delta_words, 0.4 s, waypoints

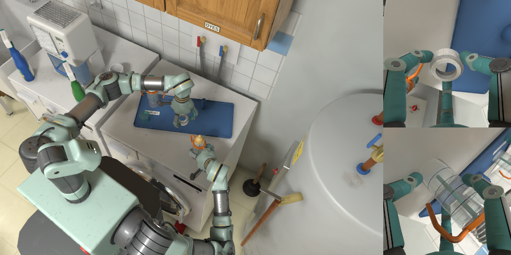R 66 1189 617, -24 67 70, -23 -74 63, 67, tips 0 -50 147, 33 16 152, -34 17 152. L -14 1106 740, 0 100 0, -53 0 85, 47, tips 0 30 146, 28 -16 146, -27 -16 146. Base. Camera 1252, 2 85 53, 100 -2 0

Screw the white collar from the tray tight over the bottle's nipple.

R left 1 down 6 tipnear 1 close 15t500500500i479493495m522493495 L right 56 up 67 near 79 ccw 16 close 14t500478491i473516486m527516486
